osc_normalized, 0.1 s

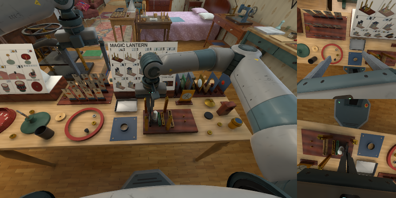R 459 -39 139, 0 0 -100, 4 100 0, 5. L 583 219 309, 0 0 -100, 18 -98 0, 128. Base. Camera 133 -5 605, 65 -5 -76, -8 -100 0

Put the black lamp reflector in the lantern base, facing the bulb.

[0.002, 0.002, -0.001, 0.000, 0.000, 0.000, 0.69, 0.000, 0.000, 0.000, 0.000, 0.000, 0.000, -1.00, 0.000, 0.000, 0.000]
